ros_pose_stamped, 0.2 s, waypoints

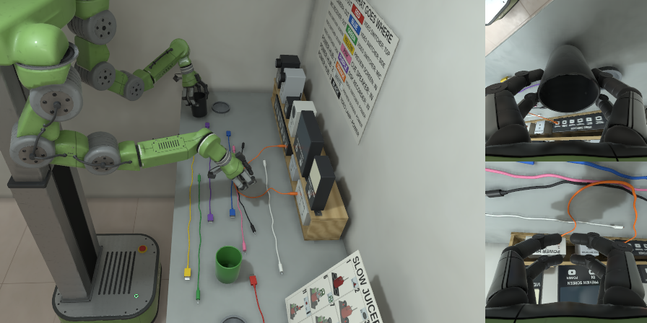R 602 -70 113, 64 11 -76, -17 99 0, 10, tips 18 -13 131, 18 13 131, -18 14 131, -18 -13 131. L 420 473 73, 32 -19 -93, 50 86 0, 66, tips 19 44 146, 18 -39 138, -18 -35 138, -18 40 141. Base. Camera 418 -1002 1070, 12 73 -68, 99 -8 9
right_pose: {position: {x: 0.6023, y: -0.0695, z: 0.1130}, orientation: {x: -0.078, y: 0.936, z: 0.030, w: 0.342}}
right_gripper: {position: 0.0102}
right_thumb: {thumb_x: 0.0183, thumb_y: -0.0129, thumb_z: 0.1310}
right_index: {index_x: 0.0184, index_y: 0.0132, index_z: 0.1306}
right_middle: {middle_x: -0.0184, middle_y: 0.0136, middle_z: 0.1312}
right_ring: {ring_x: -0.0184, ring_y: -0.0128, ring_z: 0.1310}
left_pose: {position: {x: 0.4197, y: 0.4731, z: 0.0727}, orientation: {x: 0.257, y: 0.947, z: -0.050, w: 0.184}}
left_gripper: {position: 0.0664}
left_thumb: {thumb_x: 0.0188, thumb_y: 0.0438, thumb_z: 0.1459}
left_index: {index_x: 0.0184, index_y: -0.0386, index_z: 0.1382}
left_middle: {middle_x: -0.0184, middle_y: -0.0353, middle_z: 0.1380}
left_ring: {ring_x: -0.0184, ring_y: 0.0402, ring_z: 0.1410}
base: {forward: 0.0000, left: 0.0000, turn_left: 0.000}

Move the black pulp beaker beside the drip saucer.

right_pose: {position: {x: 0.6024, y: -0.0694, z: 0.1130}, orientation: {x: -0.078, y: 0.936, z: 0.030, w: 0.342}}
right_thumb: {thumb_x: 0.0183, thumb_y: -0.0129, thumb_z: 0.1311}
right_index: {index_x: 0.0184, index_y: 0.0131, index_z: 0.1307}
right_middle: {middle_x: -0.0184, middle_y: 0.0140, middle_z: 0.1311}
right_ring: {ring_x: -0.0184, ring_y: -0.0127, ring_z: 0.1311}
left_pose: {position: {x: 0.4199, y: 0.4732, z: 0.0727}, orientation: {x: 0.257, y: 0.947, z: -0.050, w: 0.184}}
left_gripper: {position: 0.0525}
left_thumb: {thumb_x: 0.0188, thumb_y: 0.0408, thumb_z: 0.1459}
left_index: {index_x: 0.0184, index_y: -0.0336, index_z: 0.1382}
left_middle: {middle_x: -0.0184, middle_y: -0.0313, middle_z: 0.1380}
left_ring: {ring_x: -0.0184, ring_y: 0.0352, ring_z: 0.1410}
base: {forward: 0.0001, left: 0.0000, turn_left: 0.000}
